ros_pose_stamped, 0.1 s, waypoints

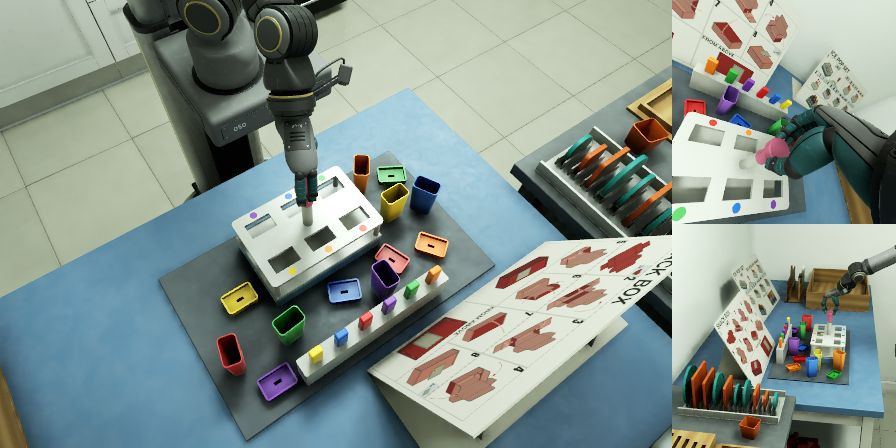R 465 -59 200, -1 1 -100, 87 -49 -1, 25, tips 12 21 104, 18 58 105, 4 59 105. Base. Camera 817 -258 785, -40 29 -87, 56 83 2
pose: {position: {x: 0.4645, y: -0.0593, z: 0.1997}, orientation: {x: -0.863, y: -0.506, z: 0.002, w: 0.005}}
gripper: {position: 0.0251}
thumb: {thumb_x: 0.0123, thumb_y: 0.0207, thumb_z: 0.1044}
index: {index_x: 0.0182, index_y: 0.0580, index_z: 0.1051}
middle: {middle_x: 0.0039, middle_y: 0.0587, middle_z: 0.1046}
base: {forward: 0.0000, left: 0.0000, turn_left: 0.000}

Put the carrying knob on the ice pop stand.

pose: {position: {x: 0.4645, y: -0.0600, z: 0.1978}, orientation: {x: -0.989, y: -0.146, z: 0.001, w: 0.002}}
gripper: {position: 0.0106}
thumb: {thumb_x: 0.0164, thumb_y: 0.0519, thumb_z: 0.0916}
index: {index_x: 0.0167, index_y: 0.0379, index_z: 0.0973}
middle: {middle_x: 0.0035, middle_y: 0.0479, middle_z: 0.1006}
base: {forward: -0.0001, left: 0.0000, turn_left: 0.000}
